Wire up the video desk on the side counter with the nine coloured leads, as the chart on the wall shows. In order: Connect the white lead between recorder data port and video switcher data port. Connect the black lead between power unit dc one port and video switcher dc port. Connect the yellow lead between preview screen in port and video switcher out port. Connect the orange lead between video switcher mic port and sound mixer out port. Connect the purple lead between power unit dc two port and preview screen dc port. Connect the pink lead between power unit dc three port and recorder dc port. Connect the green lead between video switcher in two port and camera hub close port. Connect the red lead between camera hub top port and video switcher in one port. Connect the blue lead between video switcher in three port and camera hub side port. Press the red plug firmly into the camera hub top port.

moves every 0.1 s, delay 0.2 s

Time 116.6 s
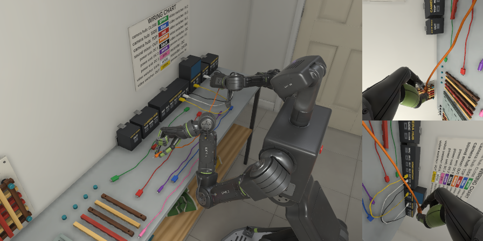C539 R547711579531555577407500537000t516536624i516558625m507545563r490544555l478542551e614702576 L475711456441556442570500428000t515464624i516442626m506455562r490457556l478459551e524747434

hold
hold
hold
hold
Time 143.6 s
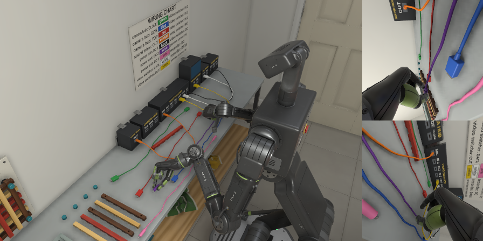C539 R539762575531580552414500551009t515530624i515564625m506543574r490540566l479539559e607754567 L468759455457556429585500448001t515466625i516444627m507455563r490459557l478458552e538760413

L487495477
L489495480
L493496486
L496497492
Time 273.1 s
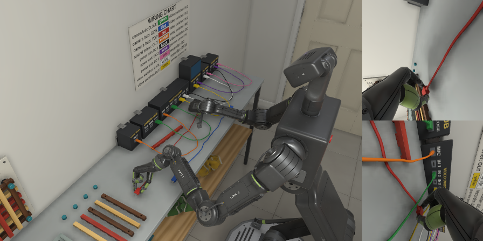C539 R522762593533573559413500548006t515533624i515563626m507545563r490541556l478541551e601745551 L450762456469573439589500455007t515469624i516438626m506455563r490459556l478459551e523741410

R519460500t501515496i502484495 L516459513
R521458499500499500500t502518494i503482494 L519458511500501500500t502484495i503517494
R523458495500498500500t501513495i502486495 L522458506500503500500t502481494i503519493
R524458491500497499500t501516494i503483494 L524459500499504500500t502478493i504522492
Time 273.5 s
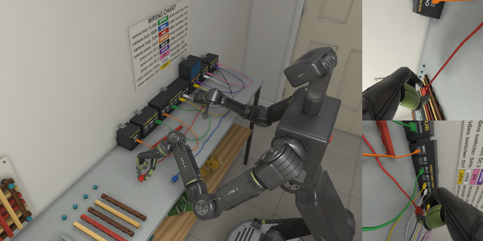C539 R530745593532574560412500548004t516534624i515561625m507545562r490543556l478542551e603744555 L456745461469574440589500454007t515469624i515439626m506455562r490457556l478458551e520738415

R523464490500496499500t501519493i503480492m500500501 L522464496499504500500t503476491i505525490
R520469490500496500500t501521492i504478491 L519469494500504500500t503473489i505527488
R518473489500496500500t502524490i505475489 L517472495500505500500t503472489i505529487e505506513
R517474489500496500500t503526489i505474488 L517474495500505500500i506529487e522524539
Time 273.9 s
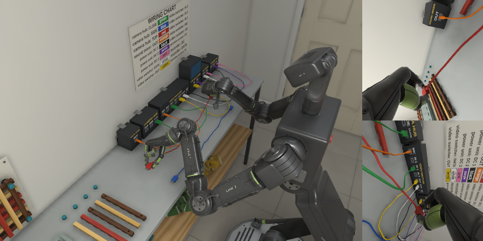C539 R539730589528573562409499542004t515534624i515561625m507545562r490543556l478542551e604741559 L466729461464573442586500448007t515468624i515439626m506455562r490457556l478458551e517735416

R516473490500496500500t503522491i504477490e490500493 L518476495500504500500e531527554
R516473491501495500500t503519493i504479492e473512462 L517476494499504500500e530517555
R517472490501496500500t503523491i502476489e461514441 L517475493499504500500e526506554
R519472488501496499500t506525490i499474487e456504438 L518474492499504500500e523497554
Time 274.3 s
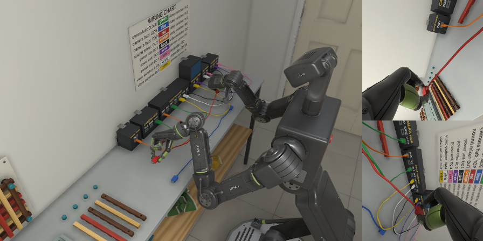C539 R545720585524573564407499536003t514535623i520560626m507545563r490543556l478542551e602741559 L472720459461574445582501443006t515468624i515439626m506455562r490457556l478458551e525742430

R517475489501497499500i500473487e462494450 L516476493499504500500e518492546
R513482492500498499500t509525490e475491468 L512483496499503500500e512491531
R508490496t510526489i503474488e486493483 L507489498e507494517
R503496499t508524491i503478491e495497493 L503495500t503475490i505526489
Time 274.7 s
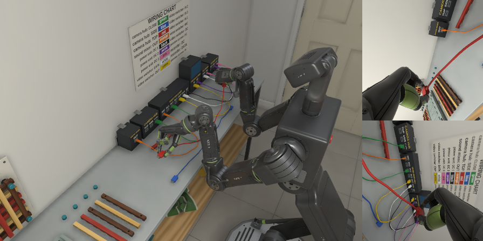C539 R553709580520574565405499530005t513533624i516560625m507545563r490543556l478542551e583742532 L479709456457574448578501437006t515468624i515439626m506455562r490457556l478458551e536741454

Rt504516494i502486495m500500499e499500498 Lt502483495i503518494
R500498499501500500500t500513496i501490497 Lt502487496i502514495
R501498499 L501499499
Rt498513496i502488496
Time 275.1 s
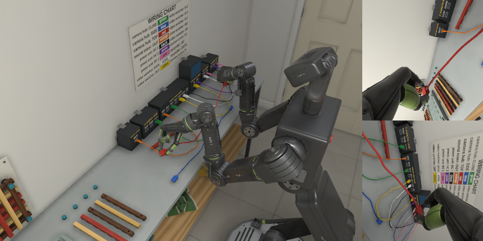C539 R554708580520573565405500530006t519532624i515561625m507545562r490543556l478542551e582741530 L479708456457573447578500437007t515469624i515438626m506455562r490457556l478458551e537741456

hold
hold
hold
hold
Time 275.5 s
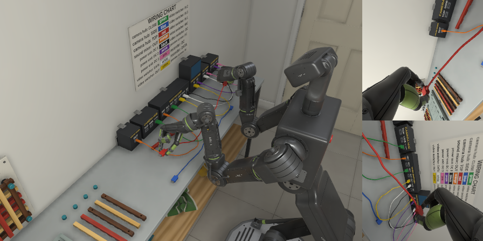C539 R554708580520573565405499530007t517532624i515562626m507545562r490543556l478542551e582741530 L480708456457573447578500437007t516469624i515438626m506455562r490457556l478458551e537741456

hold
hold
B502499500
B511496500
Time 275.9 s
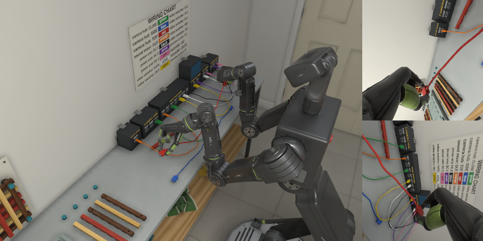C539 R554708580520573565405499530007t517532624i515563626m507545562r490543556l478542551e582741530 L479708456457573447578500437007t516469624i515438626m506455562r490457556l478458551e537741456

B524491500
B535487500
Rt499513496i502486496m500500501 L496501506499501500500 B537486500
R498502504 B532488499
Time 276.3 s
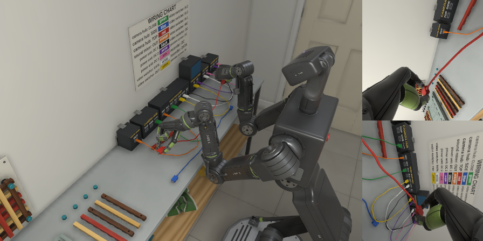C539 R548707587520573566405499530007t517532624i515563626m507545562r490543556l478542551e576741538 L474708463457573447578501437007t516469624i515438626m506455562r490457556l478458551e531741463

B519493499
hold
hold
hold
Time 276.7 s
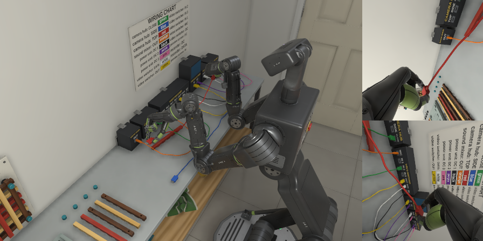C539 R540709598521574565405500531007t516532624i515563626m507545563r490543556l478542551e570741546 L466709474457573447577500437007t516469624i515438626m506455562r490457556l478458551e524741471

hold
hold
hold
hold
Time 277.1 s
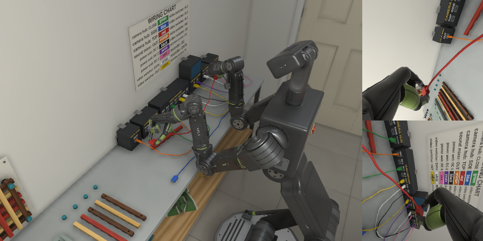C539 R542708595520573565405499530007t516532624i515563626m507545563r490543556l478542551e570741545 L468708471456573447577501437007t516469624i515438626m506455562r490457556l478458551e525741471

Lt500486496
hold
hold
hold
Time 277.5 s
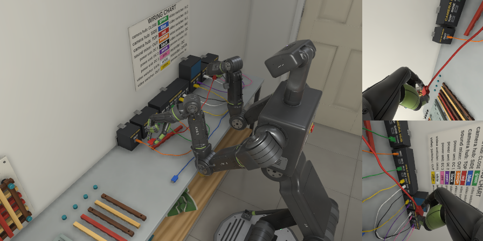C539 R542708595520573565405499530007t516532624i515563626m507545563r490543556l478542551e570741546 L468708471456573447577501437007t515469624i515438626m506455562r490457556l478458551e525741471

hold
L501499500
R500499498500498500500 L502499502500502500500
R498499497500496500500 L502499505500505500500
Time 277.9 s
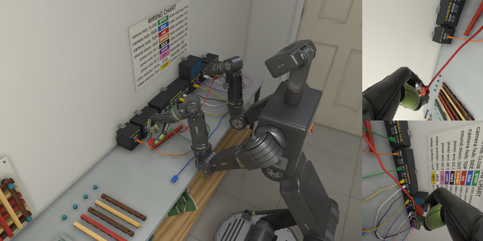C539 R542708595520573565405499530007t516532624i515563626m507545563r490543556l478542551e570741546 L467708472456573447577500437007t515469624i515438626m506455562r490457556l478458551e525741471

R494499496500492500500e502501504 L503499511500509501500e501501499
R491499495500488501500t499512496e504501506 L504499516500512501500e500502498
R489499495501485501500e504501506 L505499520500515501500e500501498
R488499494501483501500e504501507 L505498523501518501500e499501497
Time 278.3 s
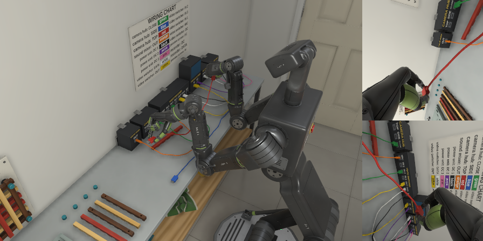C539 R539708594514573567402499522007t515532624i515563626m507545563r490543556l478542551e570741546 L468708475451572452571501429007t515469624i515438626m506455562r490457556l478458551e525741471

R487499493500483501500e505501510 L505498523501518500500t502484495i503516495e496501494
R487499493500483500500t502514496i503484495e506500512 L505499523500518500500t502482494i503519494e493500490
R486500493500482500500e506500513 L504500524500519500500t503479492i504521492e490500487
R485500493499482500500t503517495i503482494e506500514 L504500526501519500500t503476491i504524490e489499486
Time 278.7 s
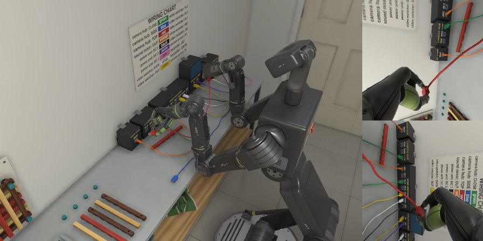C539 R533708592496572569400498497007t513532624i515562626m507545563r490543556l478542551e572742549 L469708486440572466550501413007t515469624i516438626m506455562r490457556l478458551e524741469

R484501493498483500500t503514496i502485495e505498514 L505500527501518499500t503474490i505527489e488497488
R483502492497483499500t503517495i502482494e504497514 L505501530500518497500t503472489i504529487e487495489
R481503492497483498500t503520493i503480492e504496514 L505502532500518496500e486493490
R480502492497483498500t503523492i504477491e503494514 L504502533501518496500i505529487e486492490
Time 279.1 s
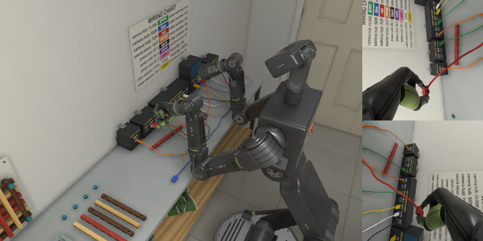C539 R525709589479573565405499470007t514532624i516562626m507545563r490543556l478542551e575741555 L471709499433573484524500403007t515468624i515439626m506455562r490457556l478458551e519741464

R480503492496483498500t504526490i505475489e502493514 L504503533501518496500e486491491
R480503492496483498500t504528489i505473488e502493515 L504503534500518496500e485489492
R480503492496483498500e502491515 L504503534500519496500t506472488e485487493
R481504493496483498500e502491515 L504503533500518496500e485485493
